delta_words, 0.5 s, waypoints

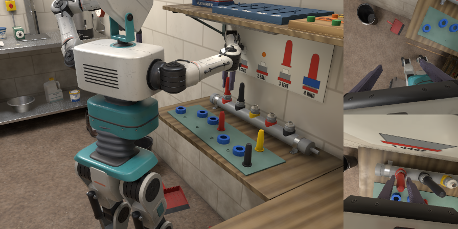R 288 578 1601, 0 100 0, 50 0 -86, 40. L -218 393 1567, 0 100 0, 85 0 -53, 128. Base. Camera 718, 0 42 91, 100 1 0

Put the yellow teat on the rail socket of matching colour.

R left 29 up 4 near 33 tipaway 0 L left 1 down 1 B500500500
